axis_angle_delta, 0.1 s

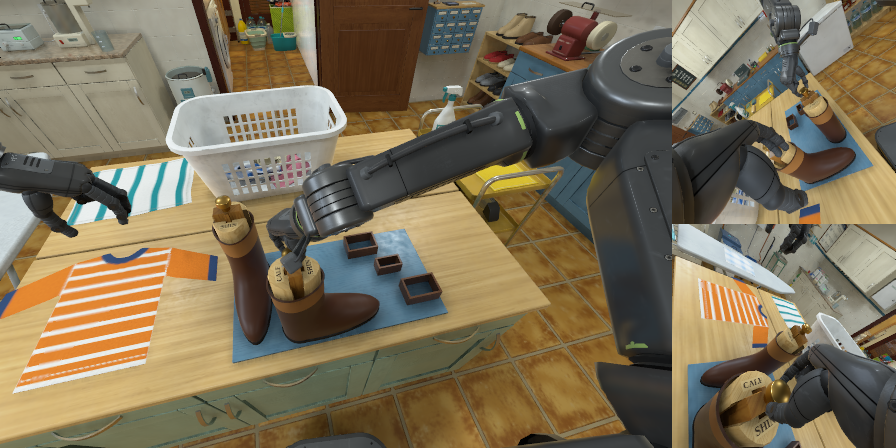R 420 46 324, 0 0 -100, 71 71 0, 15, tips 13 20 104, 13 58 105, 5 37 53, -8 36 47, -18 35 43. L 434 319 419, -1 0 -100, -37 93 0, 52, tips 13 -7 105, 20 -72 105, 6 -72 105, -8 -34 55, -18 -33 50. Base. Head -6 48. Camera 132 -6 716, 66 -7 -74, -10 -100 0

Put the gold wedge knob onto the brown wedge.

right position: 0.0 -0.1 0.0; gripper: 0.2; thumb: 0.0 -0.1 -0.1; index: 0.0 0.2 0.0; middle: 0.0 0.0 0.1; ring: 0.0 0.0 0.2; little: 0.0 0.0 0.1
left position: 0.0 0.0 0.0; gripper: 5.2; thumb: 0.0 0.0 0.0; index: 0.0 0.0 0.0; middle: 0.0 0.0 0.0; ring: 0.0 0.0 0.0; little: 0.0 0.0 0.0
base: 0.0 0.0 0.0
head: 0.1 0.0
